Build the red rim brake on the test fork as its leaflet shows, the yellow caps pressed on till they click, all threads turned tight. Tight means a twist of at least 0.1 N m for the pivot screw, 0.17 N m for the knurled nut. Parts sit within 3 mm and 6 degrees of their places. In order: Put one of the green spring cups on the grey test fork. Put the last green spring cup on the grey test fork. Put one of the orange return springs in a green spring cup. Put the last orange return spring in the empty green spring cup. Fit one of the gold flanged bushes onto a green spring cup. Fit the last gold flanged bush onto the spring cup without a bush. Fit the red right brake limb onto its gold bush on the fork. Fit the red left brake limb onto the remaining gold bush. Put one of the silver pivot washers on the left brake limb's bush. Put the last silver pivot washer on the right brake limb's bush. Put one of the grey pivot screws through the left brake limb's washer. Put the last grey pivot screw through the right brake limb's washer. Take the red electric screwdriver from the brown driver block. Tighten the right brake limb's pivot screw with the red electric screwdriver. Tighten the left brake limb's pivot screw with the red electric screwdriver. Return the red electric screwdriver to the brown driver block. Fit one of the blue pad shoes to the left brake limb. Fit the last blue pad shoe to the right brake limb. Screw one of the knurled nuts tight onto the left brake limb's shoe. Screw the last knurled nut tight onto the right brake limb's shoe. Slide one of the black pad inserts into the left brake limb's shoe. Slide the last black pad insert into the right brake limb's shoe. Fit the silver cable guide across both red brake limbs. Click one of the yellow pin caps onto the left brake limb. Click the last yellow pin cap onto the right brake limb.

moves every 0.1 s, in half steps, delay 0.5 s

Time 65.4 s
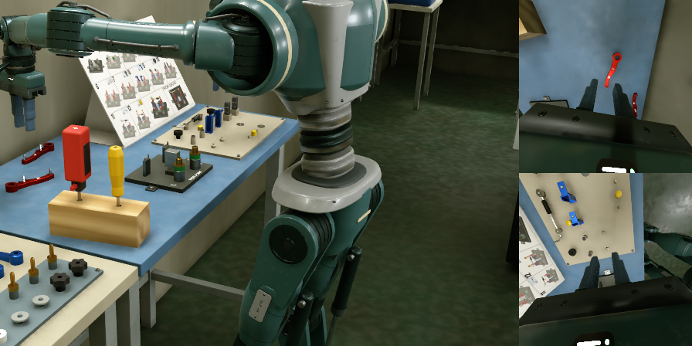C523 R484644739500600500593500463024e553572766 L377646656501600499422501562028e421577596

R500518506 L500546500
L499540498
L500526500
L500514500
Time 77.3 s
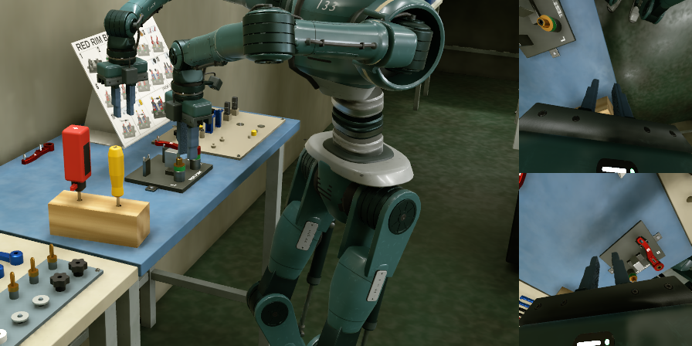C523 R426647685500600500577500563024e454574753 L471648629500600500563500423025e511569570

B498498510
hold
hold
hold
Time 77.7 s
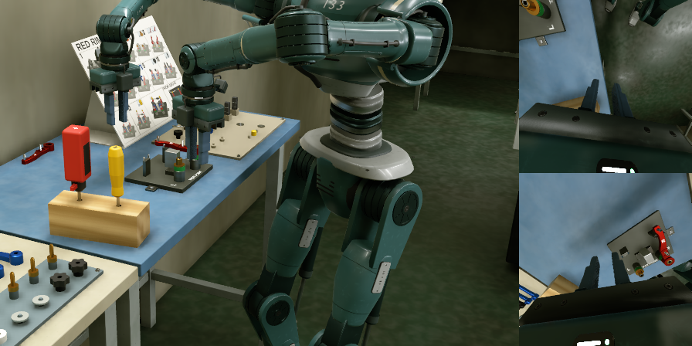C523 R425647672500600500568500573024e442574742 L477648623500600500573500432025e526569570

hold
hold
R480504515501496502493 L500476500
R457510531502492506500 L500448500
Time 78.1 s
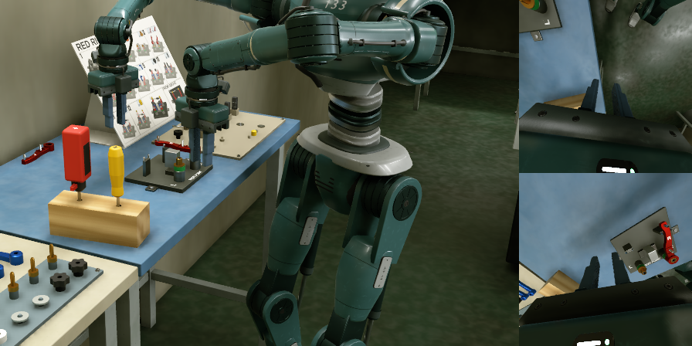C523 R425647670500600500566500575024e441574741 L478648622500600500575500434025e528569570

R435514547503488507500 L498422501
R420516558504486509500 L500404500
R408518565505484511500 L499394498500504500500
R406518566505484511500 L497398497500512500500
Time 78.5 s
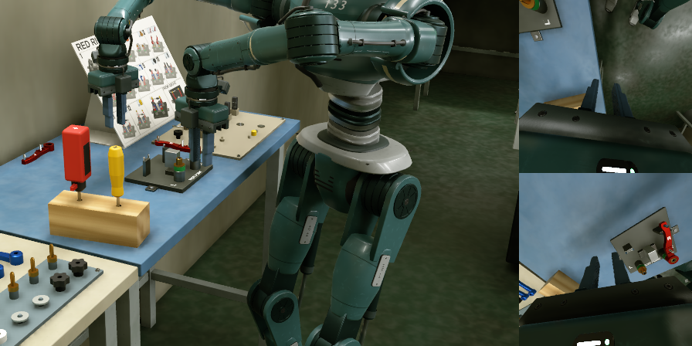C523 R425647670500600500566500575024e441574741 L478648622500600500575500434025e527569570

R406518566507484510500 L485412491500534500500
R406518566507484510500e499502498 L473428483500558500500
R406520566507484510500e497502493 L464456476499578498500
R409520562507484510500e495504489 L461484473499590498500
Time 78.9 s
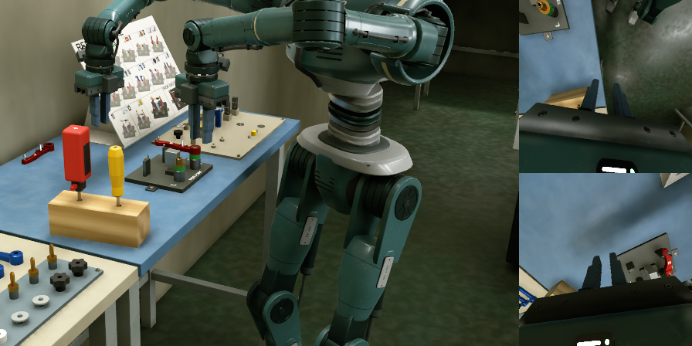C523 R409650681494600502558502581017e444576746 L478630622500600500575500434025e531558570

R421524555506486508500 L458498472500598500500
R436530544505488507500 L457500470500602500500
R455544532503492507500 L456502468500604500500
R467554520502494506500 L456502468500606500500
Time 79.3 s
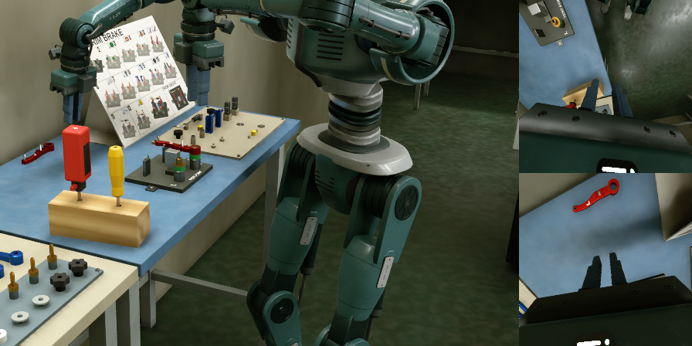C523 R392654694488599505549502587017e444577747 L475613620499600500557500418025e532554570

R482550510 L457500470501604502500
R494538502 L457502470501604502500
R500522500 L456500468500604500500
R500510500 L455500471500604500500
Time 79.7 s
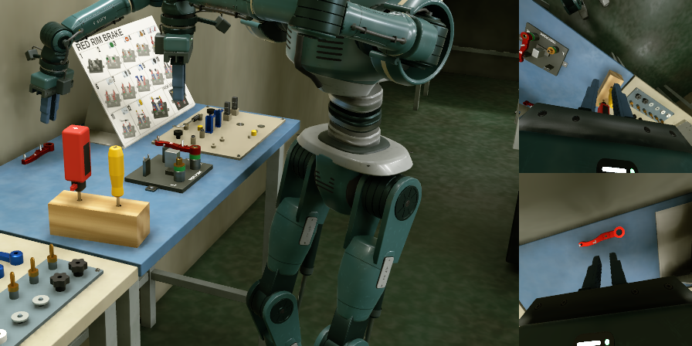C523 R374660707481598508539500592017e442581743 L465611613500600500480500402025e528560573

L455500471499604503500
L460502471499600503500
L468500476500580500500
R500500500 L476502484500560500500
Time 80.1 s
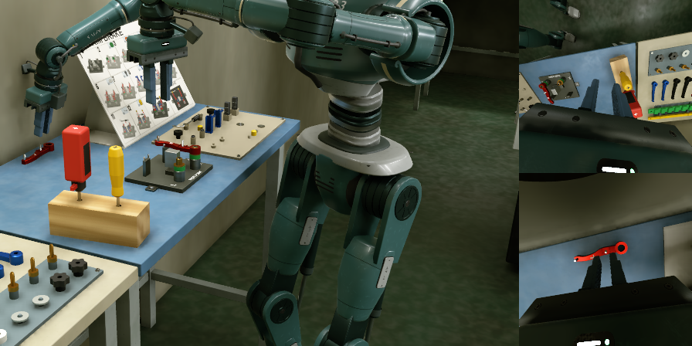C523 R371669709479597508537500593017e441584739 L457611608500600501423501436025e525563575

L485512489498538501500
L491520495498518501500
L497516497500506500500
hold
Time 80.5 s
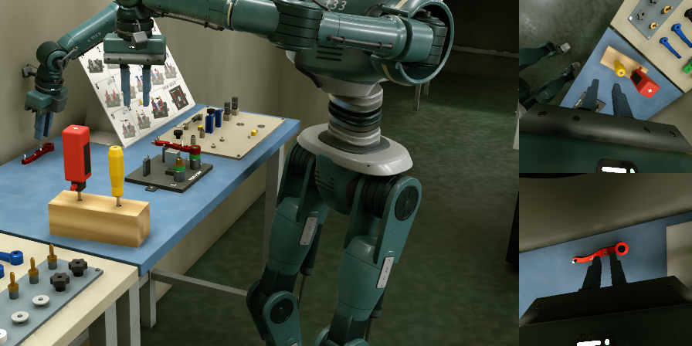C523 R371671709479597508537500593017e441584739 L447611601500600500401500514025e519566583

hold
hold
R497518499500498500500
R494534500
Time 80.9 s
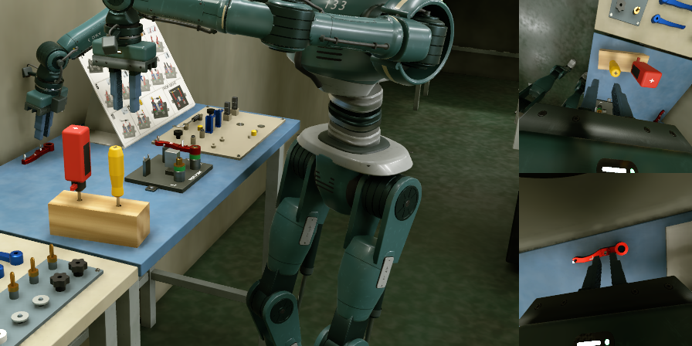C523 R371671709479597508537500593017e441584739 L444613599501600500407501536025e517567585

R494536502
R494528502
R496516502
hold
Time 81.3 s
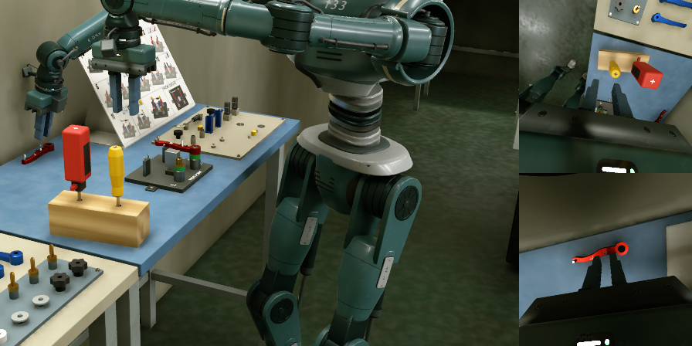C523 R370672709479597508537500593017e440585738 L444614599501600500407500537025e517567585

hold
R500500500500500500483
R500500500
hold
